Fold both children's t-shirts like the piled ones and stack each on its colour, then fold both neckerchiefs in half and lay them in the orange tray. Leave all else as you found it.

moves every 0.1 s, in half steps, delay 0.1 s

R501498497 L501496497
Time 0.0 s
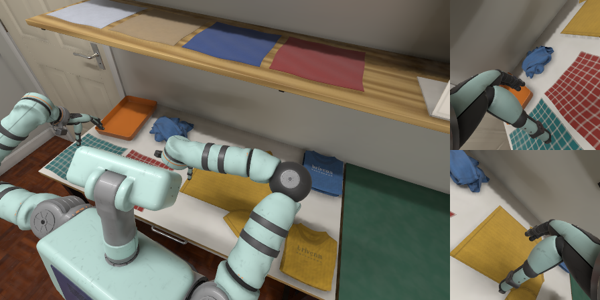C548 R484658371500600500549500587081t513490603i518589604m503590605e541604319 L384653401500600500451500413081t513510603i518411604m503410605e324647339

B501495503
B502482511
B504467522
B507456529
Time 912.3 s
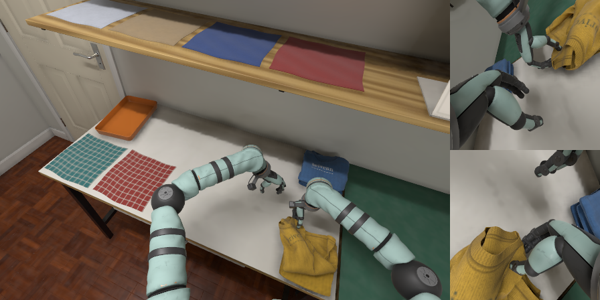C548 R576699341496587450507550586024t513519604i518556605m504556606e617645280 L552685366500600500400500497046t512490604i518432605m503432605e467643328

R500492493t500505500i500494500m500494500
Rt500505500i500494500m500494500
R500494493t500505500i500494500m500494500
R500494493t500505500i500493500m500494500
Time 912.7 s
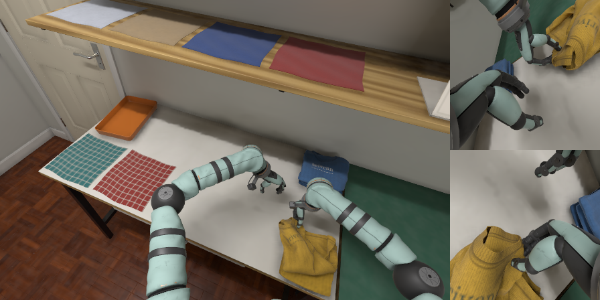C548 R576698340496587450507550586012t513524605i518549606m504548606e618644280 L552685366500600500400500497046t512490604i518432605m503432605e467643328

R500494493t500505500i500493500m500494500
R502494492t500506500i500492498m500494499
Rt500506500i500492498m500494499
R499496496t500507499
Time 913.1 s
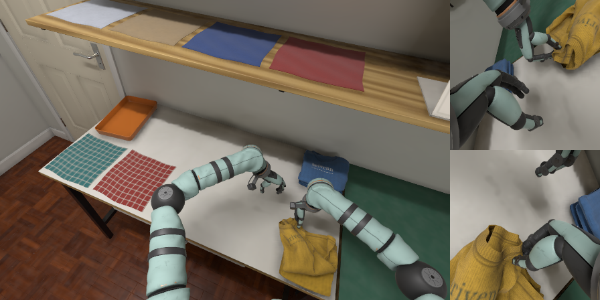C548 R576697340496587450507550586002t513527605i518542605m504541606e619644279 L552685366500600500400500497046t512490604i518432605m503432605e467643328

Rt501512496i499493497m500497498
Rt503527488i497483491m501492495
Rt505538478i495475485m501488492
Rt506540475i495472482m502487492
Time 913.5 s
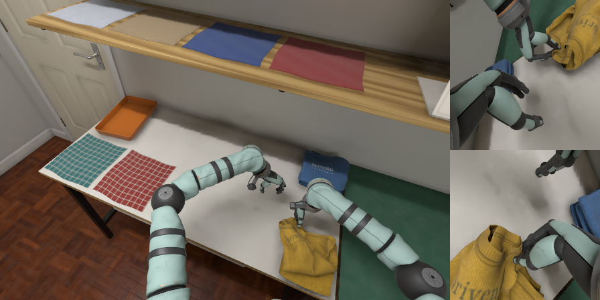C548 R576697340496587450507550586000t512531605i518541605m502538604e619644279 L552685366500600500400500497046t512490604i518432605m503432605e467643328

Rm502489493
Rm502488492
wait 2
R502496496
R504492495504500499500
R505486492507500500500
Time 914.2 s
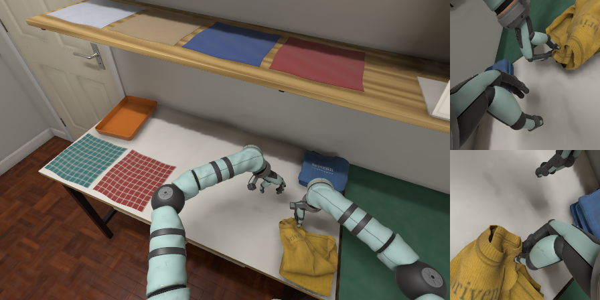C548 R576697339496587450507550586000t512531604i518541605m503538604e619644279 L552685366500600500400500497046t512490604i518432605m503432605e467643328

R506484494507500500500
R506484494507500500500
R506484494507500500500
R507484496506500498500
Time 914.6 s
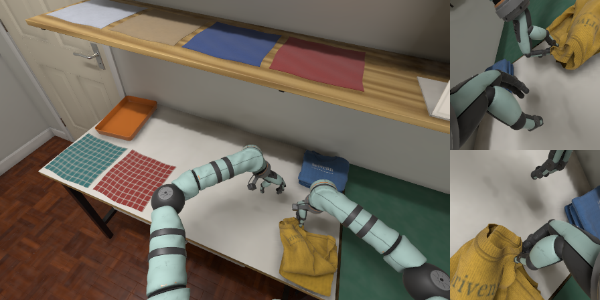C548 R577694339496589455507545589000t512531604i518541605m503538604e622642278 L552685366500600500400500497046t512490604i518432605m503432605e467643328

R506484494506500498500t507539476
R506486494507500500500
R504490495
hold
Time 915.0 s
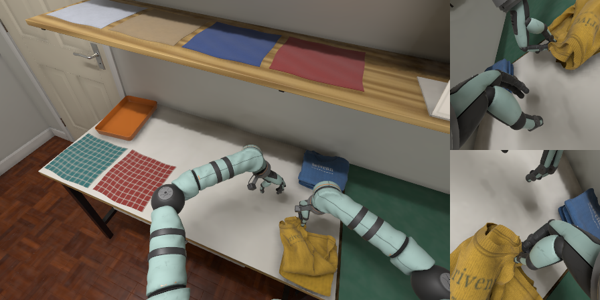C548 R578692338497592460507540591000t512531604i518541605m503538604e625640276 L552685366500600500400500497046t512490604i518432605m503432605e467643328

R501496497
hold
R502496496
R508492490502500499500 L505496492
R516488485504502499500 L507496488500498500500
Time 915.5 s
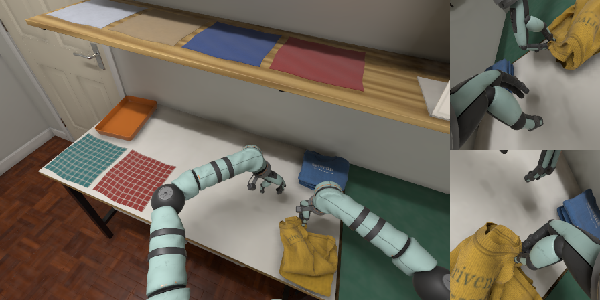C548 R578691338497592460507540591000t512531604i518541605m503538604e625640276 L552685366500600500400500497046t512490604i518432605m503432605e467643328

R520486482507504500500 L508496487500496500500
R518488481507504500500 L508496487
R517488482504502499500 L507496488500498500500
R517486482504502499500 L507496488500496500500
